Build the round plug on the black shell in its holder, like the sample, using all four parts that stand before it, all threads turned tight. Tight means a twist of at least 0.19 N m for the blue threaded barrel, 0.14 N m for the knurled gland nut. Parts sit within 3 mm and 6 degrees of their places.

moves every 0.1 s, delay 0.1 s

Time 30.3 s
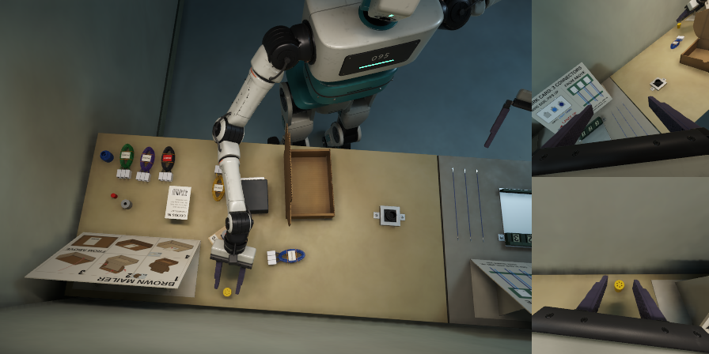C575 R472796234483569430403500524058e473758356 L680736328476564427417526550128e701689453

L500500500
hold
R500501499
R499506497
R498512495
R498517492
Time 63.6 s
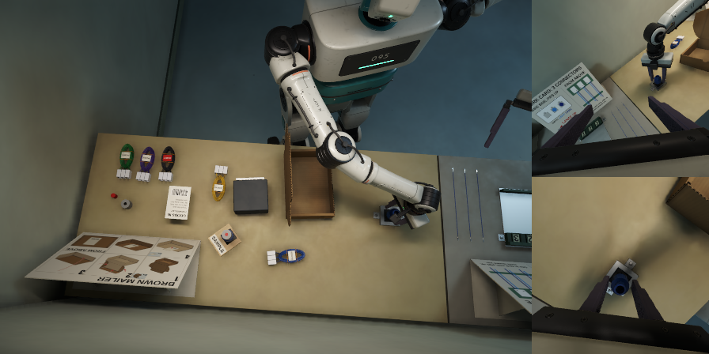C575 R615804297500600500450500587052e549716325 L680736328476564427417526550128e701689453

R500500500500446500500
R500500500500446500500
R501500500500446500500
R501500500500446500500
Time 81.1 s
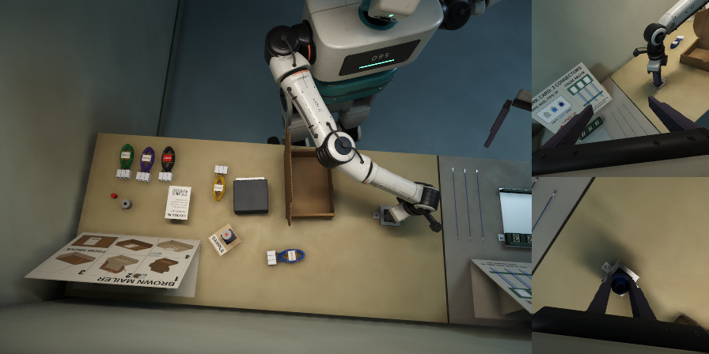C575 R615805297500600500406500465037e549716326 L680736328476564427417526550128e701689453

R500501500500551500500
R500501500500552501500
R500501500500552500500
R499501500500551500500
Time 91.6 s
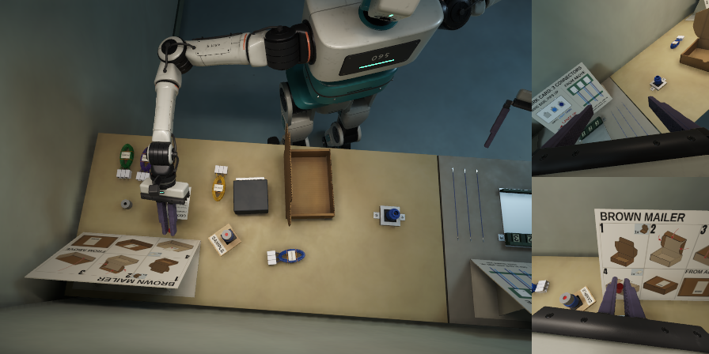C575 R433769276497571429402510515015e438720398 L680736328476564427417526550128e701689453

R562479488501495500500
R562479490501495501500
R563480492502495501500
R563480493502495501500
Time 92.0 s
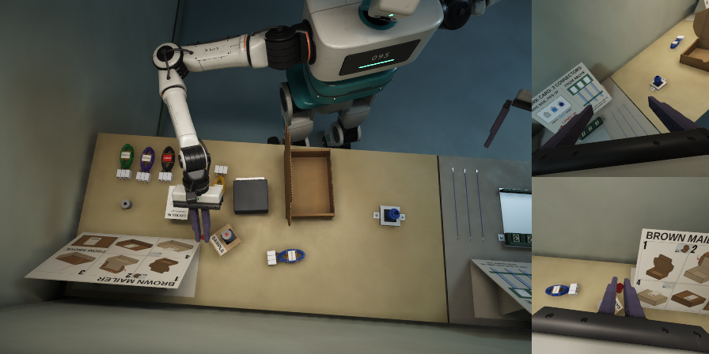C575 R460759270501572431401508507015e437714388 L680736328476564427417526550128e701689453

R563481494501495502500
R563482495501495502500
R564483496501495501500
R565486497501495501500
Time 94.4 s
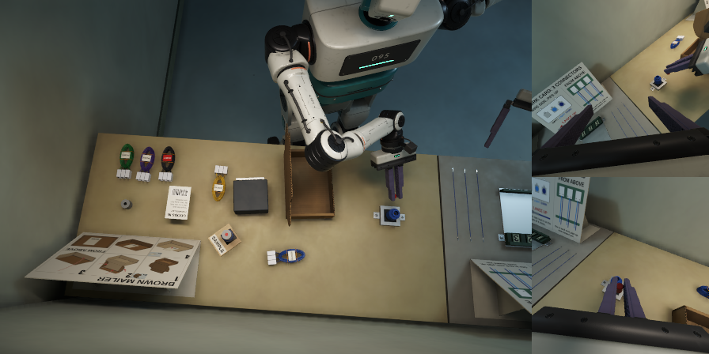C575 R612783308522563426404500471015e542706321 L680736328476564427417526550128e701689453

hold
hold
R500500500
hold
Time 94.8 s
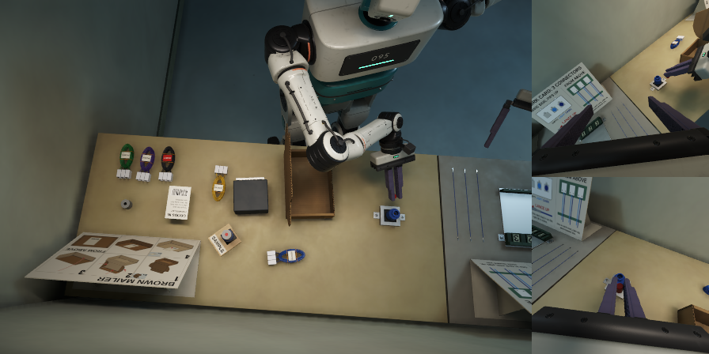C575 R612785308523563426404500471015e542707321 L680736328476564427417526550128e701689453

hold
R502500493e500497500
R504501485e500496500
R506502481
R507502479
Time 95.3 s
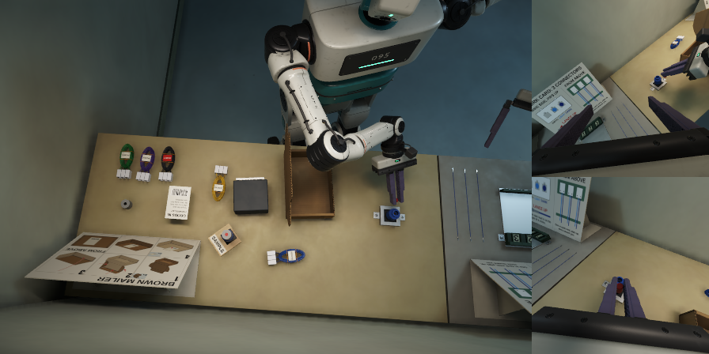C575 R613786303523563426404500471015e542706321 L680736328476564427417526550128e701689453

R506503480
R505505483
R503507490
R501507497
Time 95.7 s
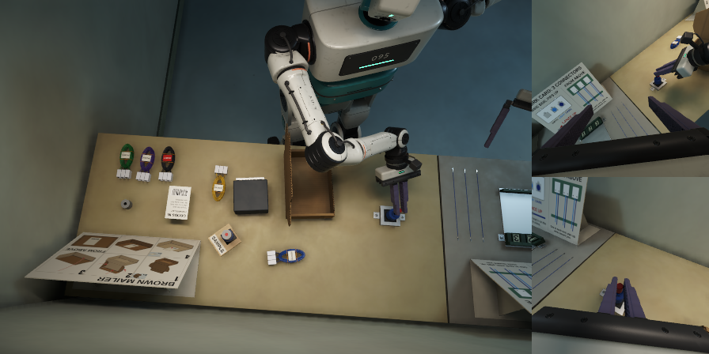C575 R616788295523563426404500471015e541706321 L680736328476564427417526550128e701689453

R500506500
R500506500
R500506500
R500507501
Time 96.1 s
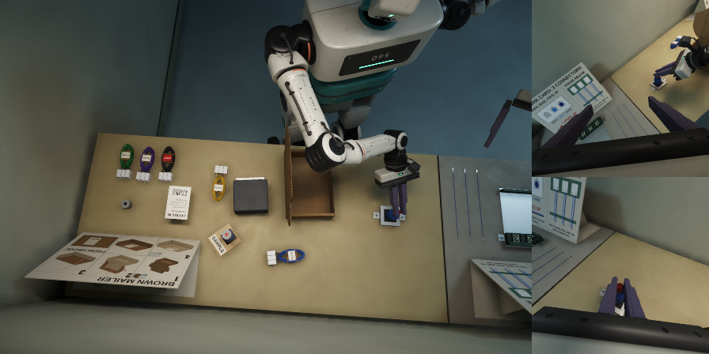C575 R616791295523563426404500471015e541709321 L680736328476564427417526550128e701689453

R500507501
R500507500
hold
hold
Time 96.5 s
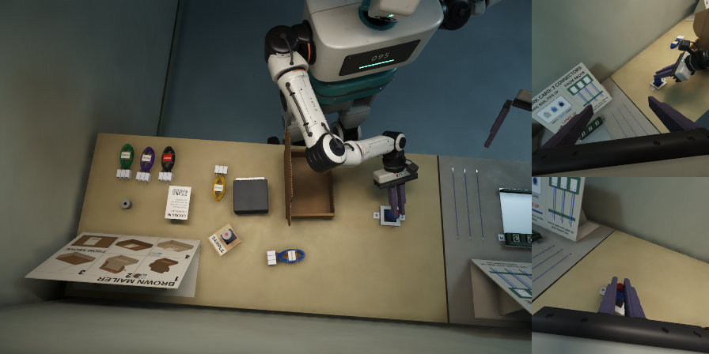C575 R616793295523563426404500471015e541711321 L680736328476564427417526550128e701689453

R500501500500500500500
hold
R500501500500500500521
hold
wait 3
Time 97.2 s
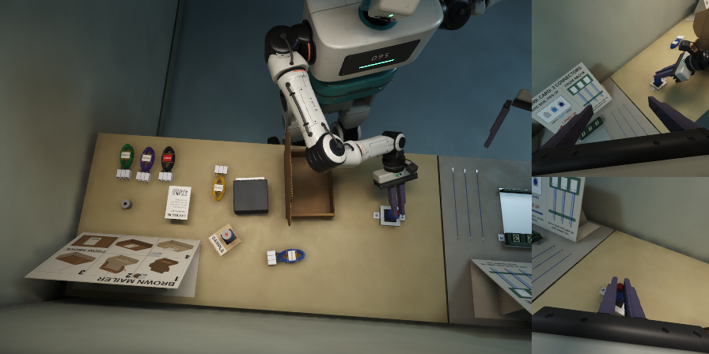C575 R616793295523563426404500471016e541711321 L680736328476564427417526550128e701689453

hold
hold
hold
R499489500500500500507e500489499
R497478499501501500514
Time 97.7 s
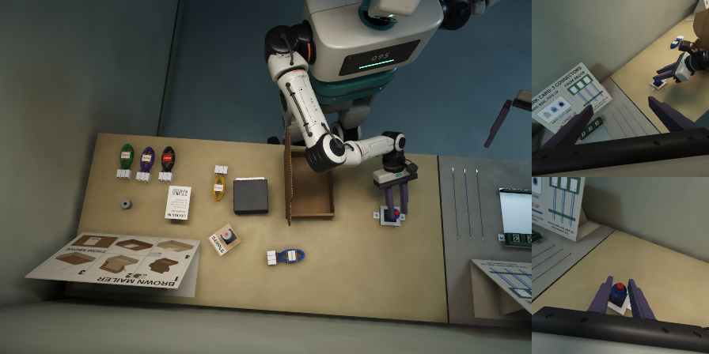C575 R616793295523563426404500471036e541711321 L680736328476564427417526550128e701689453

R486467496502502500500
R473459492503502500508
R462459488504503501500
R454463485504503501507e453466495
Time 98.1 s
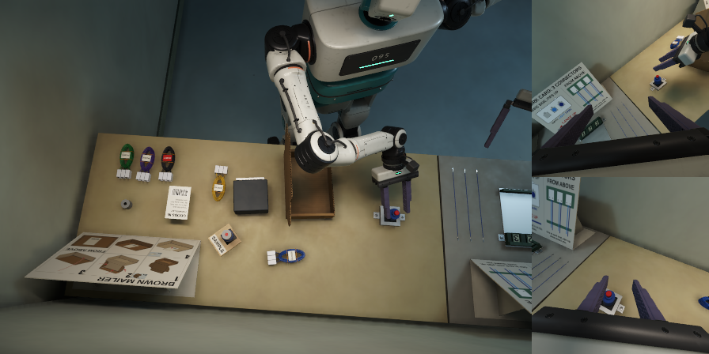C575 R608777293521565427404501473056e533700318 L680736328476564427417526550128e701689453

R450467484503503501500e448467499
R449469484504504500507
R448471483504504500500
R446473483503504501500e442481513
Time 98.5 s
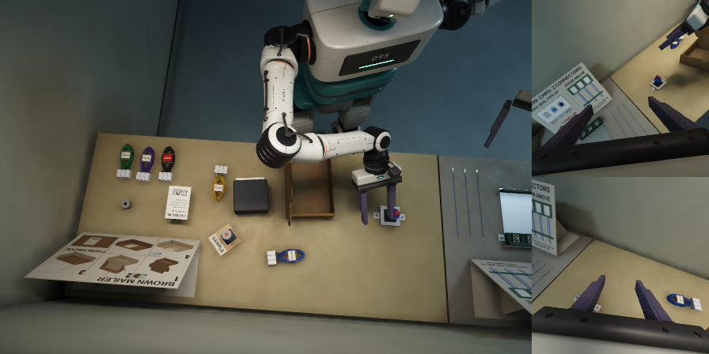C575 R586763286517570430403502478070e510687318 L680736328476564427417526550128e701689453

R445475484503504501500e444484518
R445476485504504501500e443488523
R444478485503504501500e445493527
R444480486502504501500e448500529
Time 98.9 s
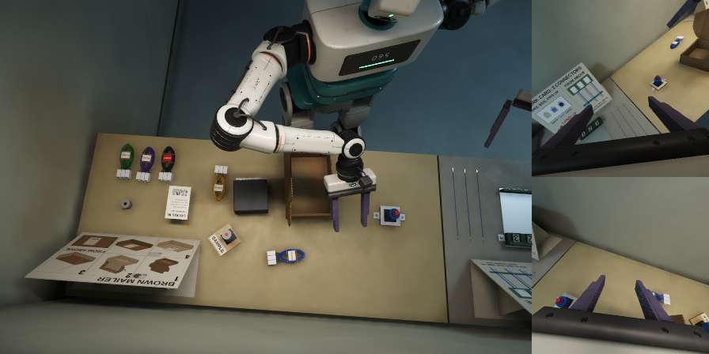C575 R561751278513573433401502483070e483680325 L680736328476564427417526550128e701689453

R442484488502504500500e450505533
R441487489502504500500
R440492491502504500500
R438497493501504500500
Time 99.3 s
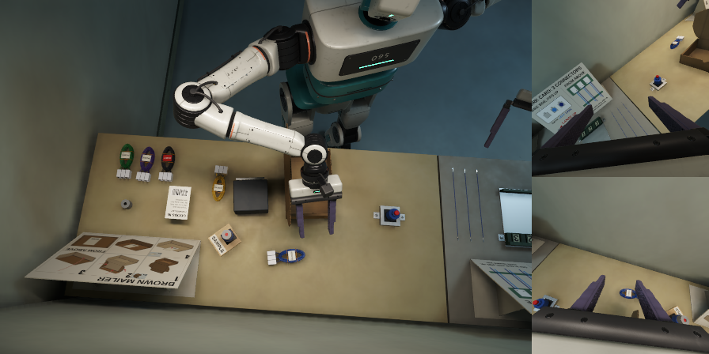C575 R535744273510575435401503488070e461682340 L680736328476564427417526550128e701689453

R438502497500504500500
R439505500500503500500
R439507503500503500500
R439510506500504500500
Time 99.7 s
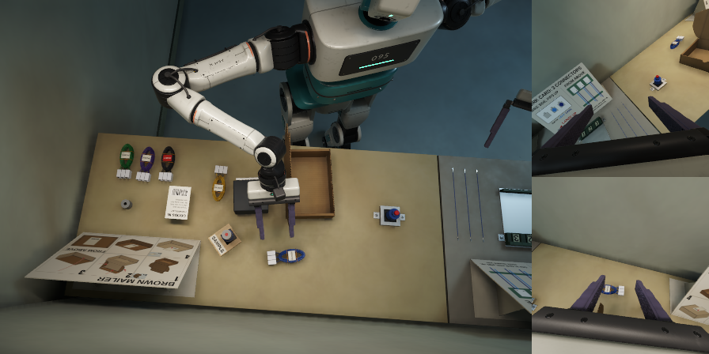C575 R508746272508575435400505493070e444696359 L680736328476564427417526550128e701689453

R440513508500504500500
R440514509500504499500e492535545
R441516511500504499500e497535543
R443517512500503500500e501531539
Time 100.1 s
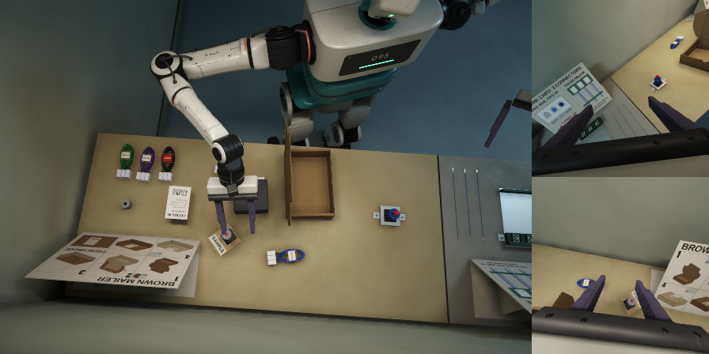C575 R481751276506575434400506499070e437711381 L680736328476564427417526550128e701689453

R443518514499503501500
R443519516499504501500
R444520519499505501500e507517534
R445521520499505501500e509517530
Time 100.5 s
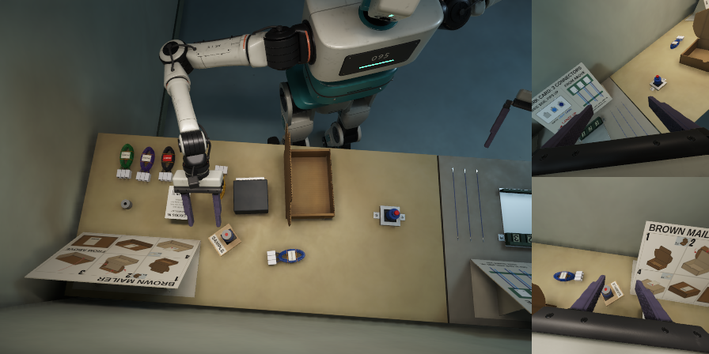C575 R455760283502575433400506504070e438723398 L680736328476564427417526550128e701689453

R445521521499505501500e509513527
R446522522499505501500e509510525
R447523524499506502500e509510522
R447522524499506502500e509510519
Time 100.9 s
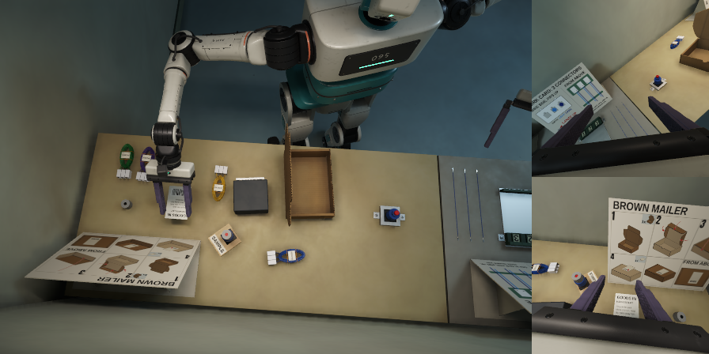C575 R431770293496573432401505511070e442729411 L680736328476564427417526550128e701689453

R448523525498506502500e509509516
R448524525498506502500e509510513
R449525525498506502500e508511507
R449525523498506503500e506511502
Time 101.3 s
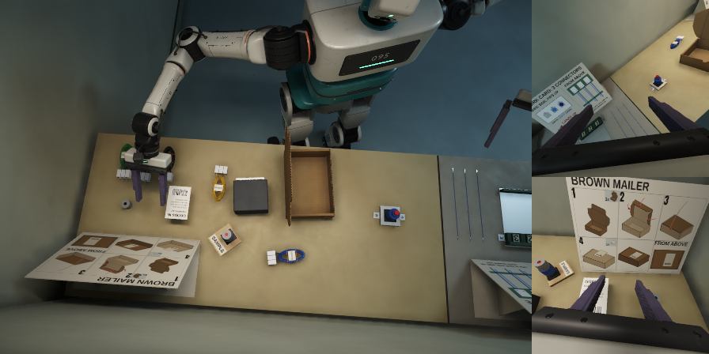C575 R407780304489571431402503519070e446734418 L680736328476564427417526550128e701689453

R448527520498506503500e504511496
R450528516498506502500e502512489
R460526507498505502500e501512483
R471522499498504502500
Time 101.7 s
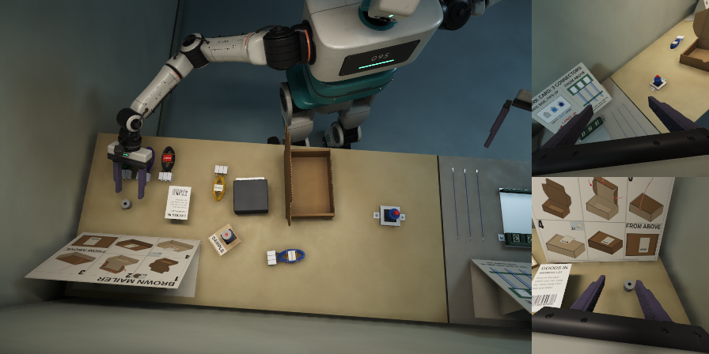C575 R385792312481568430404501527070e448739416 L680736328476564427417526550128e701689453

R483515495
R492507495500502501500
R498503497
hold
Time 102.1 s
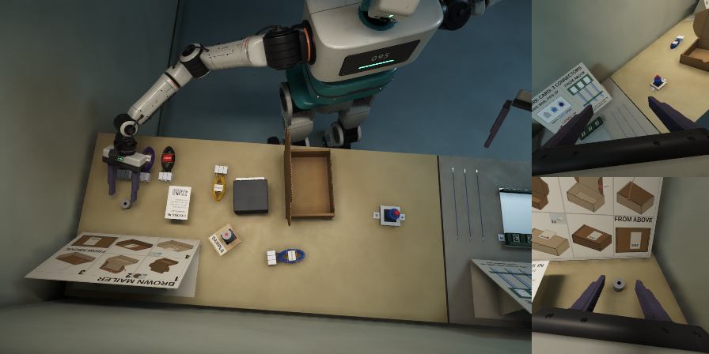C575 R379798311478567429405500531070e448742409 L680736328476564427417526550128e701689453

hold
hold
hold
R499507497
R498515493
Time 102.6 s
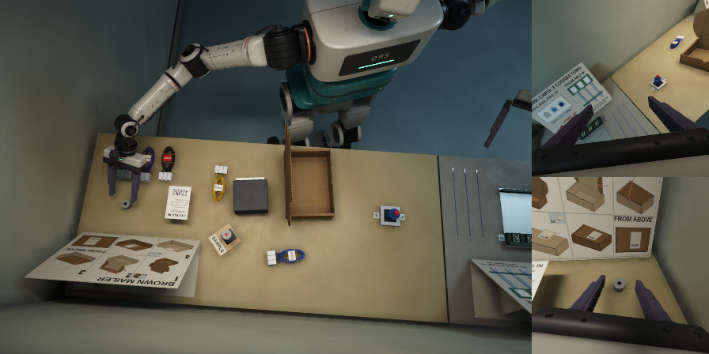C575 R379798310477567429405500531070e448742409 L680736328476564427417526550128e701689453

R497520490
R497523489
R498520491
R498513493
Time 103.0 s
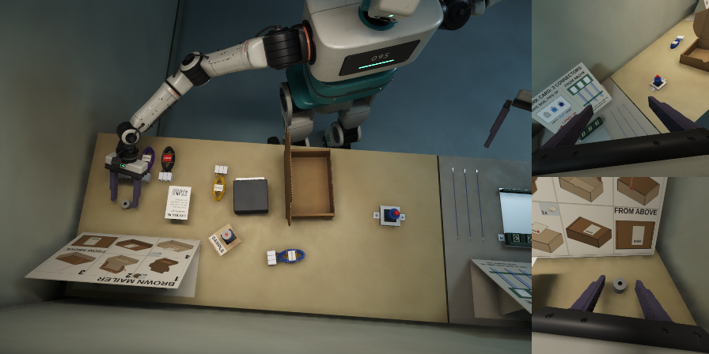C575 R378807306477567429405500531070e448745402 L680736328476564427417526550128e701689453

R499507497
hold
R500501501500500500500
R500500500500500500460
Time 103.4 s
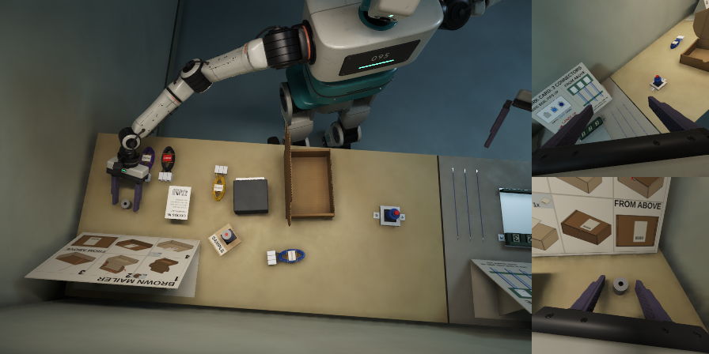C575 R377810305477567429405500531070e449746399 L680736328476564427417526550128e701689453

R500500500500500500460
R500500500500500500460
hold
hold
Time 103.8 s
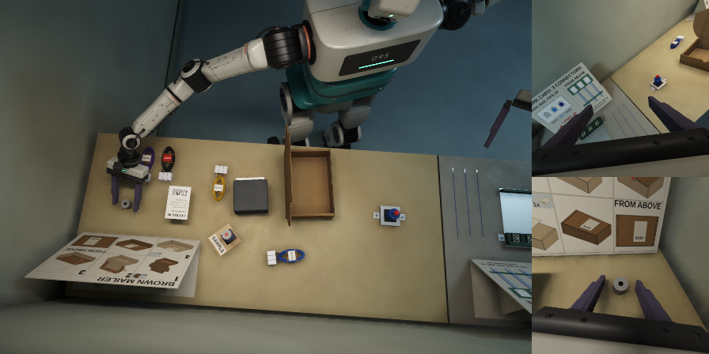C575 R377810305477567429405500531053e449746399 L680736328476564427417526550128e701689453

R500500500500500500460
R500500500500500500468
hold
hold
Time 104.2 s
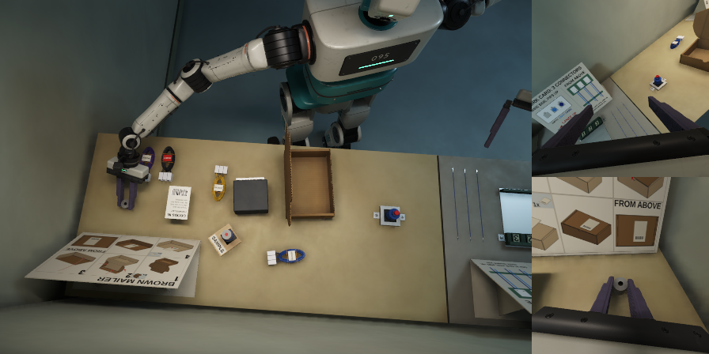C575 R377810305477567429405500531030e449746399 L680736328476564427417526550128e701689453

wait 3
R501490500500499500500
R503479499
R513467495501497499500e494487514
R526459489502495498500e493484516
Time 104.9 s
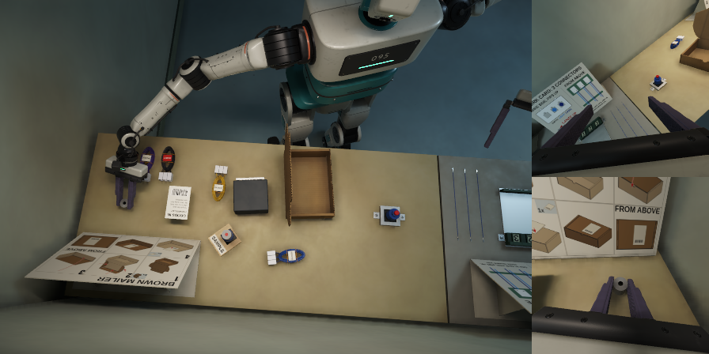C575 R378806304478567429405500530030e448744401 L680736328476564427417526550128e701689453

R538460484502494497500e492482515
R546464481502494497500e493484511
R550468479502494497500e495487506
R552471478502493497500e495489500
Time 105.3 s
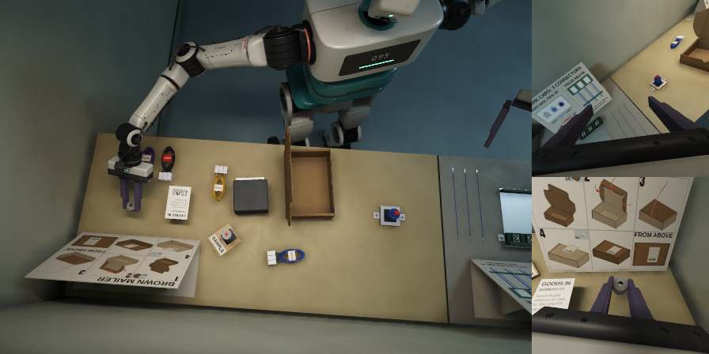C575 R393789298485570430403502523030e445737408 L680736328476564427417526550128e701689453

R553473478502493497500e495490496
R554474479501493497500e494490493
R555474480501493497500e494490492
R556474483501494497500e495491489
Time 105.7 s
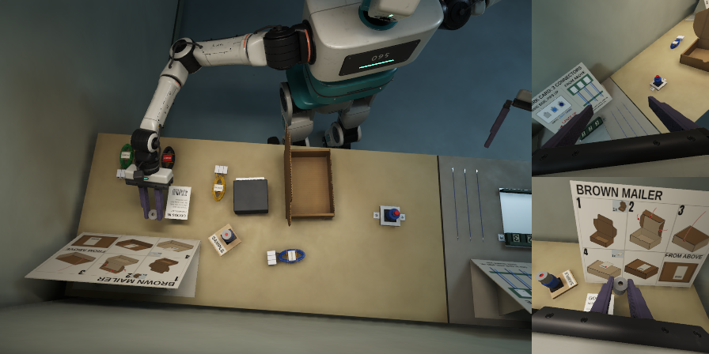C575 R417776289495572431401505513030e442732407 L680736328476564427417526550128e701689453

R556474485501494498500e495491488
R556475486501494499500e495491485
R557476488501494499500e495490483
R557476489500494499500e495488480
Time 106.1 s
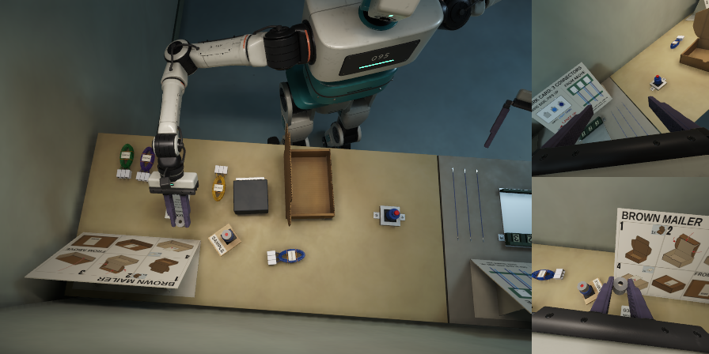C575 R442765282502574432400508505030e440728401 L680736328476564427417526550128e701689453

R557477491500494500500e495486479
R558477493500495500500e495483476
R558477495500495501500e496480472
R558478496500495501500e498479469
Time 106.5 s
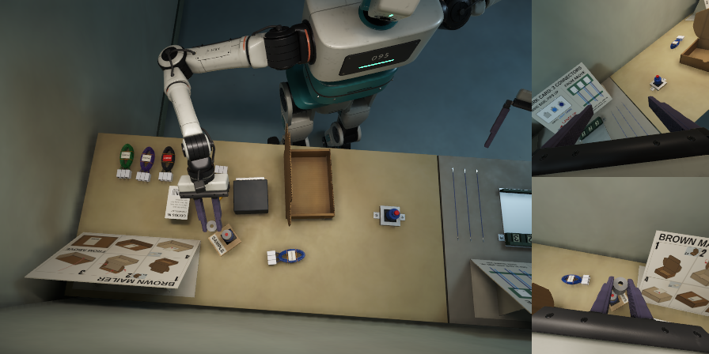C575 R471753277508574433400507496030e437719389 L680736328476564427417526550128e701689453

R559479496500495501500
R560481497500495501500
R560485499501495501500
R561487500500495501500
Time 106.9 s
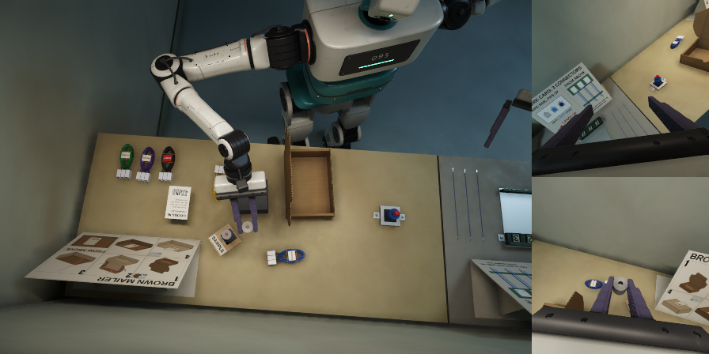C575 R494745276511574434401505490030e438709376 L680736328476564427417526550128e701689453

R562491501500495501500
R562496503500496501500e525460456
R561501505500496500500e531462458
R561506509500496500500e537467459
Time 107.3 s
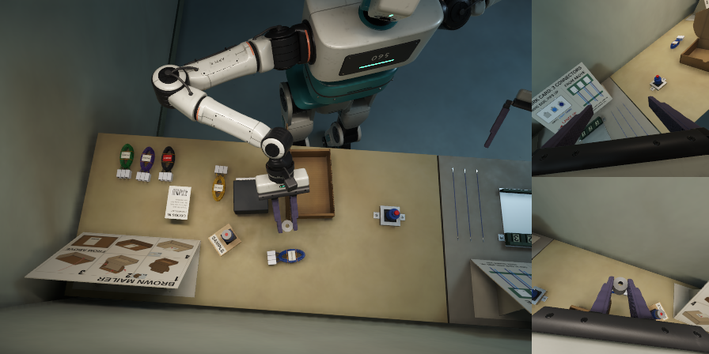C575 R522741277513575435401502483030e446691356 L680736328476564427417526550128e701689453

R560513513500496501500
R558517515499496501500
R556520518499496500500e547489464
R554523521498495499500e550496467
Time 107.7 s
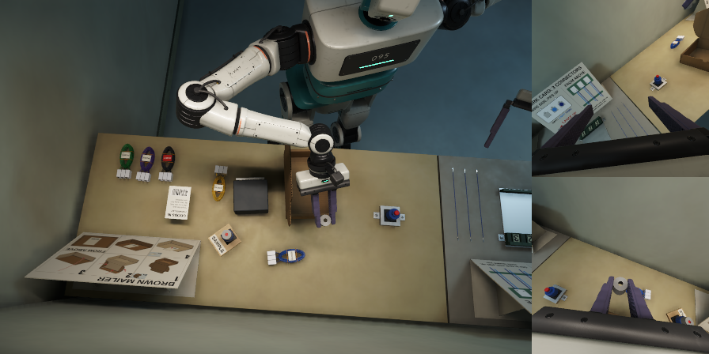C575 R548746282515575435402500478030e466679337 L680736328476564427417526550128e701689453

R552525522498495499500e553502470
R552526523498496499500e557508472
R551527524498496499500e560512477
R549528526498495499500e558518482
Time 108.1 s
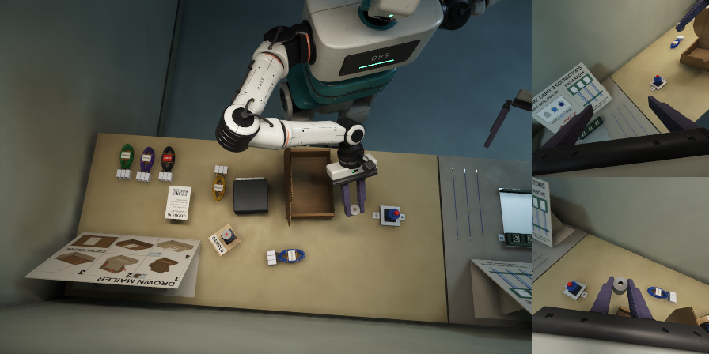C575 R575759293520572434404500471030e498681321 L680736328476564427417526550128e701689453

R548530526498495499500e558523487 L500500500500500500500
R547531525497496499500e558526492
R546532524497496499500e556528498
R543532523497495499500e550530503
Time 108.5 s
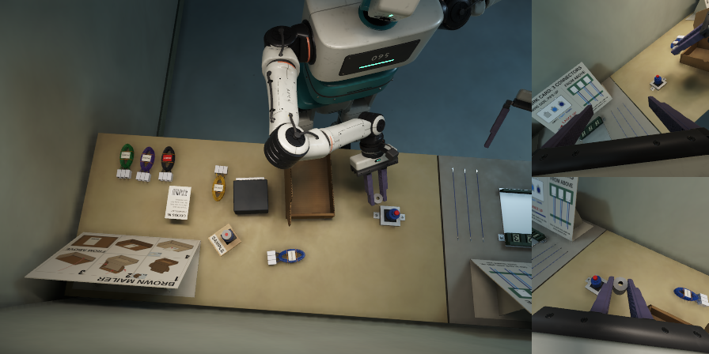C575 R594771303524570433406500466030e518689317 L680736328477564427417526550128e701689453

R532529518498496499500e537527505
R521525511498497499500e525521505
R510518505499497499500
R503510502
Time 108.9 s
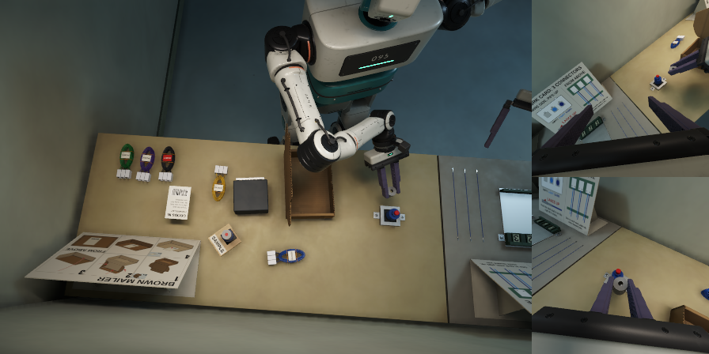C575 R609784311529567432408499461030e536701319 L680736328477564427417526550128e701689453

R500504500
hold
hold
R499500500
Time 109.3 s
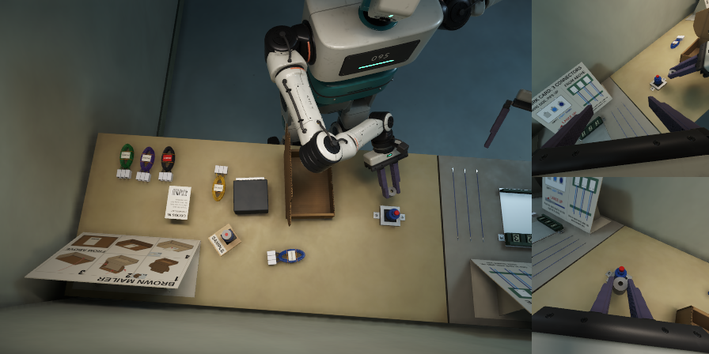C575 R609786311530567432409500459030e537703319 L680736328476564427417526550128e701689453

hold
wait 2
R503501494502500501500
R506501488503500502500
R507501484504500502500
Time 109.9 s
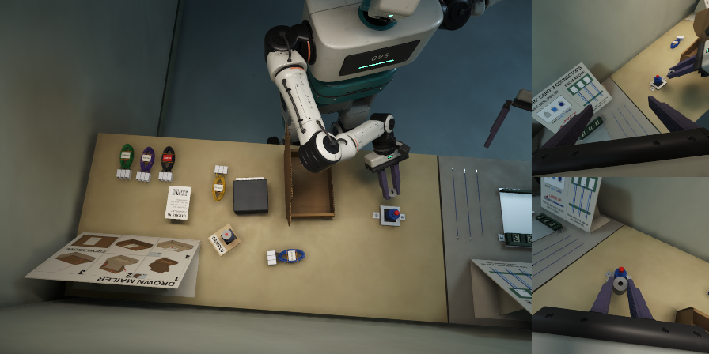C575 R610787309529568433409500459030e536703319 L680736328476564427417526550128e701689453

R507502483505500502500
R507502483506500502500
R507502483505500502500e499494500
R507502483505500502500
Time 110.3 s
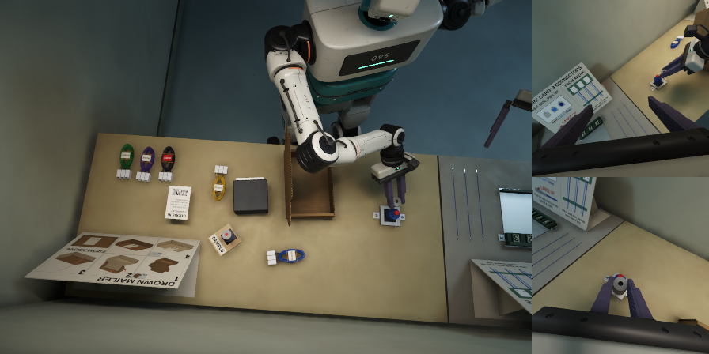C575 R613788302527574439408500460030e534701319 L680736328476564427417526550128e701689453

R507502484505499502500
R506504486505500502500
R505507488504500501500
R503509493502500501500
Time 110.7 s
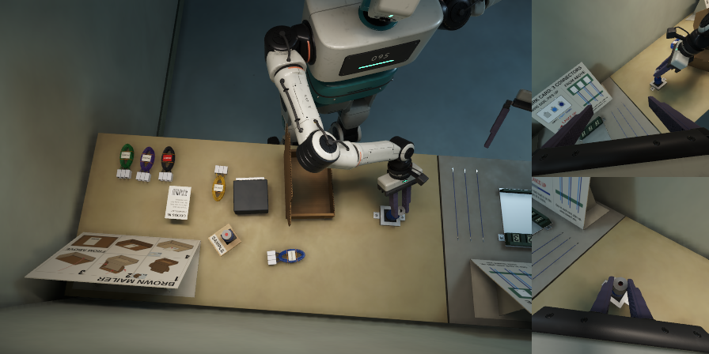C575 R616789295524580445409500460030e535700319 L680736328476564427417526550128e701689453

R501509498501500501500
R500507500
R500505500
R500503502
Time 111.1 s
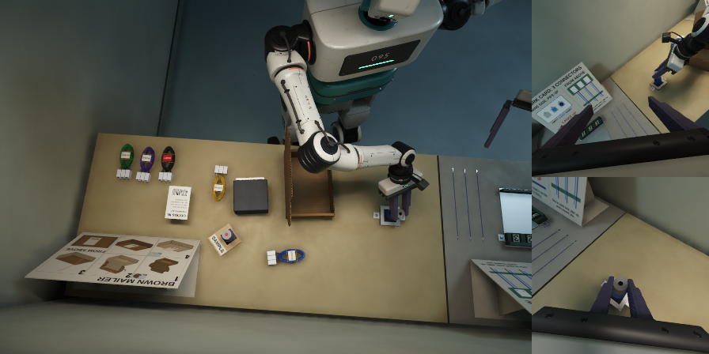C575 R617793294523581446409499459030e535703319 L680736328476564427417526550128e701689453

R499501503
R498500503
R498500502
R499501501
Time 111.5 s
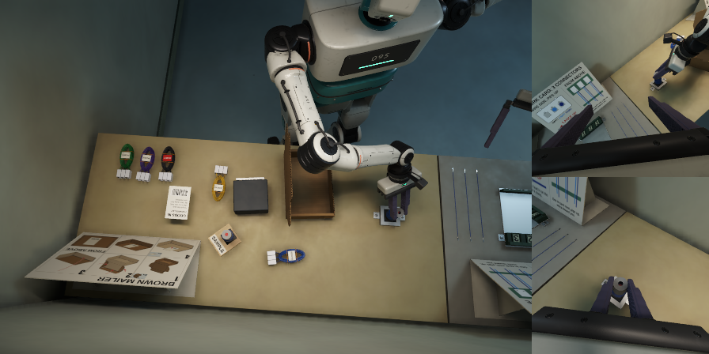C575 R616793295524581446409500459030e535703319 L680736328476564427417526550128e701689453

hold
R500502501496500498500
R500501501492500496500
R500501501490500496500
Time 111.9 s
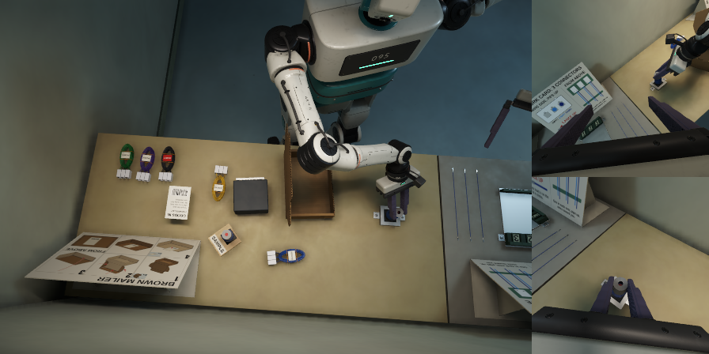C575 R616794295525578442409500459030e535704319 L680736328476564427417526550128e701689453

R500500500490500496500e506505502
R500501500493500496500
R500502500495500498500
R500503500
